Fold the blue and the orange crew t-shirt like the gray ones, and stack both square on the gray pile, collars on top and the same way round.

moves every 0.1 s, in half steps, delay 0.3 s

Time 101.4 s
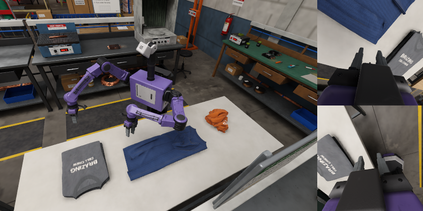C543 R349741449494598484479515597040e406643505 L460741420492597476439476425040e546689410

hold
hold
R509500496502494501500 L501500494
R521500492502486501500 L503500490503502499500
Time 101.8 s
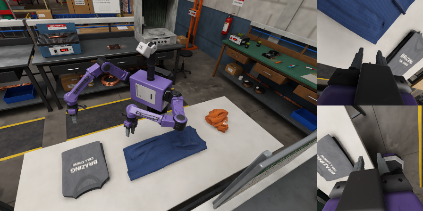C543 R349741449494598484479515597040e406643505 L460741420492597476439476425040e546689410

R542498486503474502500 L507500481505502499500
R555500479504464500500 L509500473507504497500
R565500474506458501500 L509500466509504496500
R570502473506456501500 L510500461509504496500
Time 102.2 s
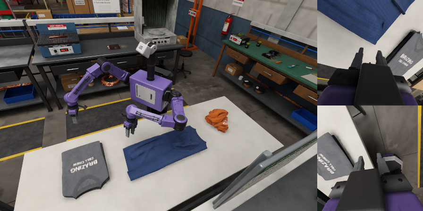C543 R350741448495599484476514596040e407643505 L461741419492597476438476425040e546689410

R573502472506456501500 L508500460509504496500
R576500471506456501500 L509502459507504497500
R580500469506454501500 L510502457507504497500
R580502469506454501500 L511502455508504498500
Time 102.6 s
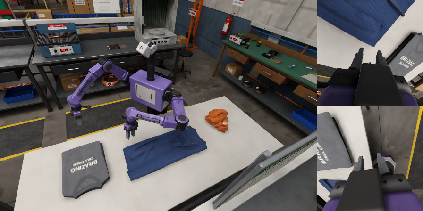C543 R360742445497599486456511589040e409642504 L462741414493598481436481425040e548689410

R581502467506454501500 L510502452509504496500
R583502468506456501500 L510502452509504496500
R584502467506456501500 L511502451509504496500
R586504466506456501500 L511502448508504495500
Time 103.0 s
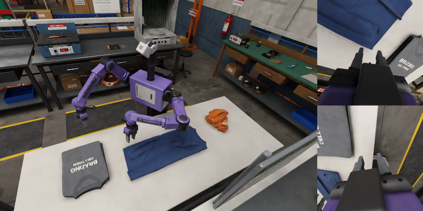C543 R372742440499599489435508576040e413641503 L463741407494599485434485426040e550689410

R587504464506454501500 L512504446508504495500
R589504465506454501500 L512504446507504497500
R590504464506454501500 L510504445508504498500
R590504464506456501500 L510504445508504498500
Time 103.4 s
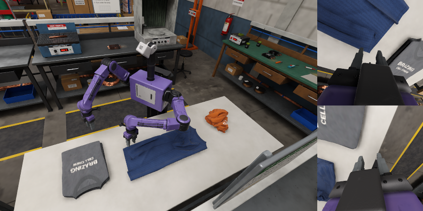C543 R385742435500600492419505559040e418641501 L465742400496599490433490427040e551689410

R591504462506456501500 L511504443509504496500
R593506463506456501500 L511506443509504496500
R594506461506454501500 L512506442
R594506461506454501500 L510508441507504497500
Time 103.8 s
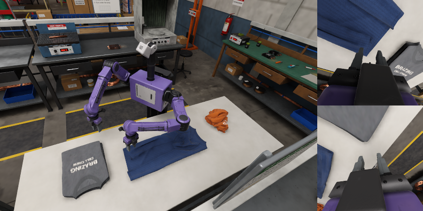C543 R398743429500600496407502538040e422642498 L467742391498600495431494428040e551689410

R597510460504454500500e520522475 L511510439504510498500
R598516462503456499500e511524474 L511514436504518498500
R599526460500456500500e499532471 L512524435501524498500
R603534457500456500500e495540466 L511534432500528500500
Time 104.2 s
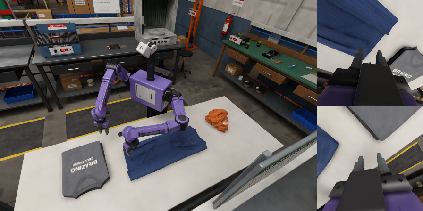C543 R413744423500600499401500515040e427644494 L468744382499600499429499429040e549689410

R604544456500456500500e494552459 L510546429500528500500
R608552453500456500500e494564452 L512554426500530500500
R611560453498456499500e493576449 L514562424500530500500
R610562454498458499500e494586447 L512562423498528499500
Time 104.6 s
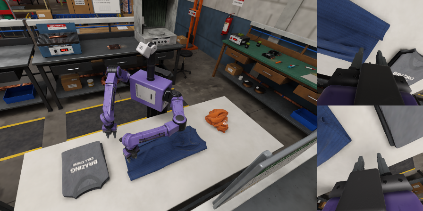C543 R428748417500600500400500491040e428648489 L470747372500600500421500438040e545689410

R595556459498464499500e498584454 L510556434497524501500
R576544467498470499500e501574463 L507544446497520501500
R550528479e500550477 L505530465
Re501528487
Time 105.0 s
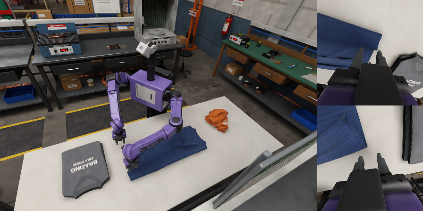C543 R445757410499600501405500468040e427659482 L472756361500600501413501451040e540693409

hold
L500500500500502500500
R500502500
hold
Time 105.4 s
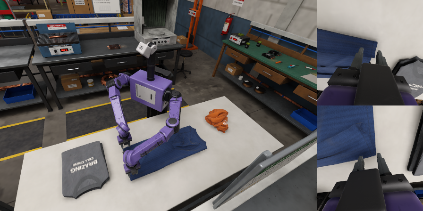C543 R453761406500600500409500458040e427669477 L473761355500600500409500457040e535696410

L500500500
R500502500 L500502500
R502514501 L502514501
R503528502e497518493 L503530502
R503540502e492530490 L505542503
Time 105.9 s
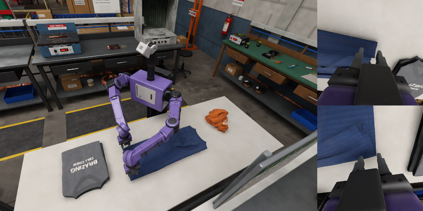C543 R453761406500600500409500458040e427669477 L473761355500600500409500458040e535696410

R504546500e492534490 L505546503
R504548500500498500500 L505548503
R506546501 L504546505
R505538503 L504538505
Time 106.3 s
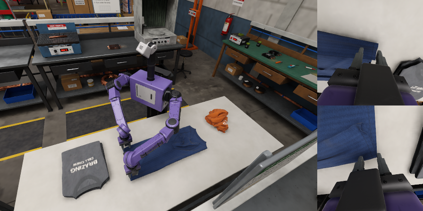C543 R453765406500600500409500458040e427671476 L473765355500600500409500458040e535698410

R503528502 L503528502
R502520501 L502520501
R500516500e492516498 L500516500
R500514500e488518497 L499516502
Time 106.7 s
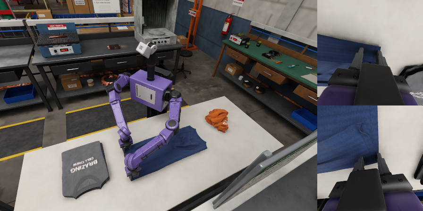C543 R454773407500600500409500458040e427677475 L474773356500600500409500458040e536702410

R500514500e487518499 L500514500
L500510500
hold
R500508500501500498497
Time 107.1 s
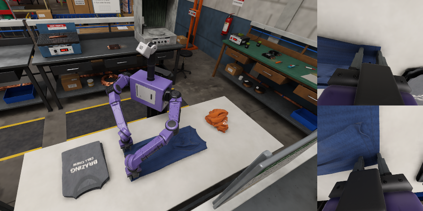C543 R454775407500600500410500457040e426678474 L474775356500600500409500458040e535703410

R500508500501500498496
hold
R500508500500500500503
hold
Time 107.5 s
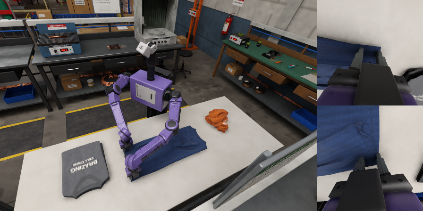C543 R454775407500600500409500458037e425680474 L474775356500600500409500458040e535703410

hold
hold
R502506501503500499497 L502506501500500500496
R503506502 L503506502500500500490
R505508503503500499497 L506506501
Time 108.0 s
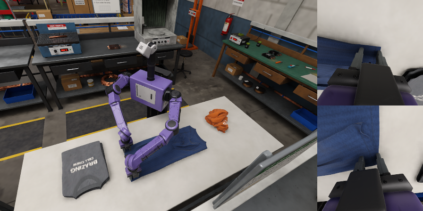C543 R454775407500600499409500458037e425679474 L474775356500600500409500458040e535703410

R507508504500500500493 L506506501501500498496
R507508504 L508506502
R507508504500500500495 L508506502501500498496
R510508503 L508506502
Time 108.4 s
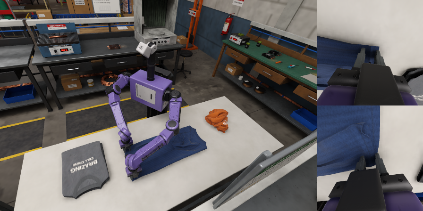C543 R454775407500600500409500458031e426680474 L474775356500600499409499458030e536703410

R510508503503500499494 L508508502500500500495
R510508503 L508508502
R509508505501500498495 L508508502500500500495
R509508505 L508506502
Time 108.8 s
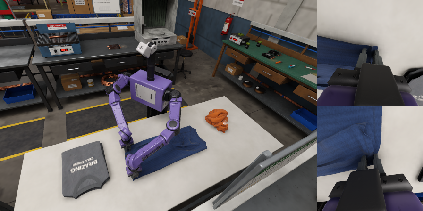C543 R455775407500600499409499458023e426679474 L475775357500600500409500458023e538703410

R509508505500500500493 L508508502501500498493
R510508503503500499493 L508508502501500498493
R508508502 L511508502
L509508501
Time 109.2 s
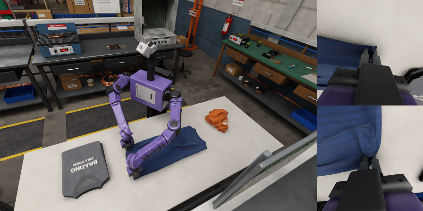C543 R456775408500600500409500458014e426679474 L476775357500600499409499458014e539703410

R505508503
R503508502500500500500
R503508502
hold
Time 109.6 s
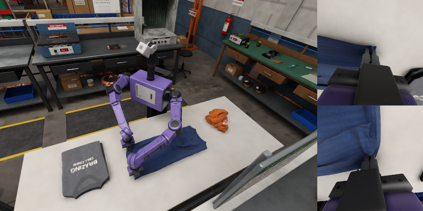C543 R457775408500600500409500458006e427679474 L477775358500600500409500458008e541703410

R503506502 L503506499
R507498504 L506500501
R513490506 L512490503
R518474509 L519474507500500500500
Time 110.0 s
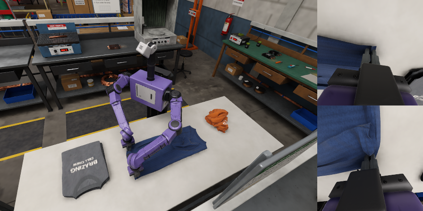C543 R457775408500600499409500458006e427678474 L477775358500600500409500458008e541703410

R526458511 L526458511
R528446515500500500490 L529446513
R530442516 L530442516
R527450514 L527450514e539480501
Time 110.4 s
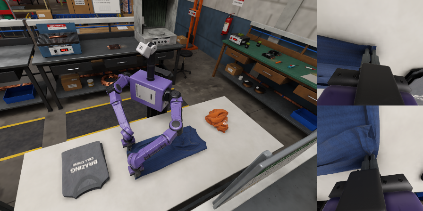C543 R459773409500600500409500458006e428675475 L479773358500600500409500458008e545701409

R520460510 L520460510e529484502
R513476506 L513474506e520492503
Le511494502
hold
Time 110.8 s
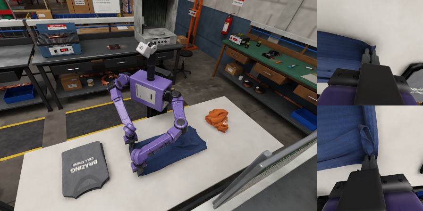C543 R463765411500600499409500458005e429671476 L483766360500600499409500458008e550697409

hold
hold
hold
R510490506 L511490505
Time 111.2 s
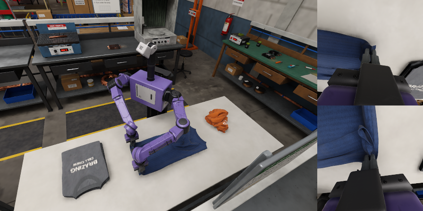C543 R465762411500600500409500458005e429669477 L485762361500600500409500458008e552696410

R522478511 L523478512
R540462519 L542460519
R553448528e508474510 L557446525
R563440531502498501500e504474512 L566438531
R566434533e507474511 L569434533
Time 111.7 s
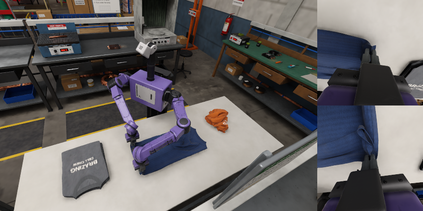C543 R466761412500600500409500458005e430668477 L486761362500600500409500458008e554696410

R566434533 L571434534
R566434533 L571432534
R568436534e524470515 L572432535
R570434535e517478510 L572432535
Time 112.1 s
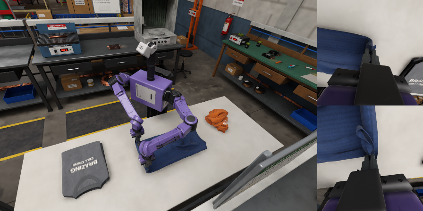C543 R476752417500600500409500458005e431663479 L496751366500600499409499458008e565692412

R569434533e514484508 L572432535
R566436533e510494503 L569434533
R558444528e504502500 L559442529
R547454524e500508496 L549454523
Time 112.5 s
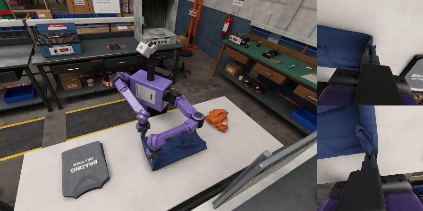C543 R486742422500600500410500457005e435658481 L507741371500600499409499458008e576688417

R529470513 L531470514
L516484508
hold
L502498501501502498500
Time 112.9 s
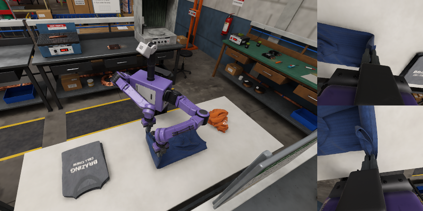C543 R495733426499600500410500457005e436658482 L516732375499600499409499458008e585686422

hold
hold
hold
hold
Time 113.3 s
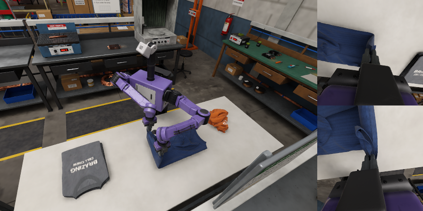C543 R496732426500600500409500457005e436658481 L518731376500600500409500458008e587686423

hold
R499500502
L497498501 B500500501
R497500501 L496498500 B500500502
R496500500 L494498499 B500500504
R495500501500502500500 L493500500 B500500506
R493500500 L491500499500502500500 B500500508
R492500502500504500500 L487500499 B500500510
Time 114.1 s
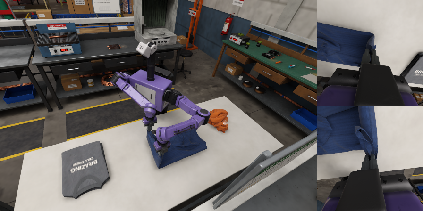C543 R496732427500600500410500457005e436658481 L518731376500600500409500458008e586686423

R487498502 L482500499500504500500 B500500511
R485498502500504500500 L476500497500504500500 B500500512
R480498502500506500500 L472500497500506500500 B500500513
R478500501500506500500 L467498496500506500500 B500500515
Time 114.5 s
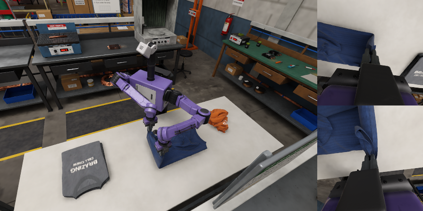C543 R498732426500600500410500456005e436658480 L520731376500600500410500457008e588685424

R476500502500506500500 L463498496500508500500 B500500517
R474500501500508500500 L460498497500508500500 B500500518
R469500500500508500500 L455500496500508500500 B500500519
R466500503500510500500 L449500495499508502500 B500500520
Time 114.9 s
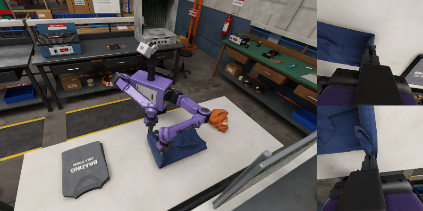C543 R499732427500600500411500455005e436657478 L521731376501600500410501456008e588685425

R461500502500510500500 L446500493499510502500e461502476 B500500521
R461500502500510500500 L443500493499510502500 B500500522
R460500501500510500500 L441500492500512500500 B500500523
R460500501502512501500e466494505 L437500492500512500500 B500500524
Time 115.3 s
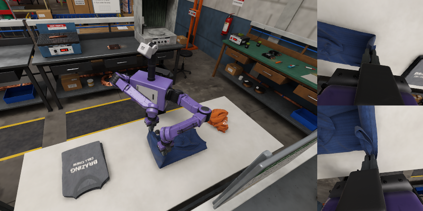C543 R500732426500600500411500454005e436656476 L523731377500600500411501455008e589684427

R457498502502512501500 L434500493500512500500 B500500524
R454500502502512501500 L430500492500512500500 B500500525
R452500501500512500500 L430498492500514500500 B500500525
R451500503500514500500 L428498491500514500500 B500500525
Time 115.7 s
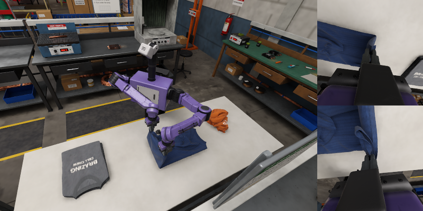C543 R501732426500600500412500453005e434654473 L524731377500600501411500454008e589683429

R451498503500514500500 L428498491499514502500 B500500525
R450498502500514500500 L425500492499514502500 B500500526
R450500502500514500500 L426500490499514502500 B500500526
R451500500500514500500e460494511 L425500492498514499500 B500500525
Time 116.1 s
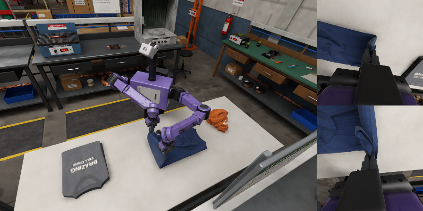C543 R501732426500600500412500453005e433653469 L525731377500600501411501454008e588682431

R450500502502514501500 L424500491498514499500 B500500525
R450500502502514501500 L424500491500514500500 B500500525
R450498502502514501500 L425500489500514500500 B500500525
R451500503500514500500 L426498490499514502500 B500500524
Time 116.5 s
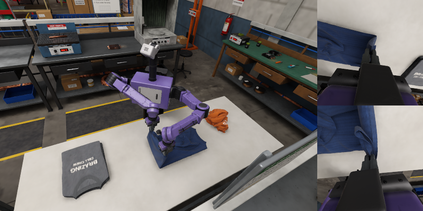C543 R501732426500600500412500453005e432651466 L525731377500600501411500454008e586681433

R451500503500514500500 L428498491499514502500 B500500523
R452500501500512500500 L428498491499514502500 B500500522
R452500501500512500500e462494512 L430500492500514500500 B500500521
R454500502500512500500e463494510 L431500493500512500500 B500500520
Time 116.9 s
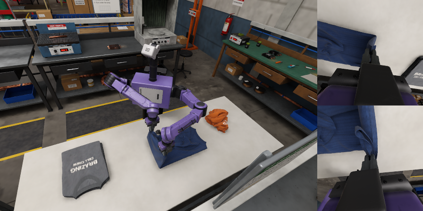C543 R501732426500600501411500454005e431649463 L524731377500600501411501454008e583681436

R455500501500512500500e463496510 L434500493500512500500e441506485 B500500519
R458500503500512500500e467494512 L439500493500510500500 B500500518
R461498502499512502500e469494512 L443500493500510500500 B500500516
R464500501501510503500e472494511 L445500495498510499500 B500500515
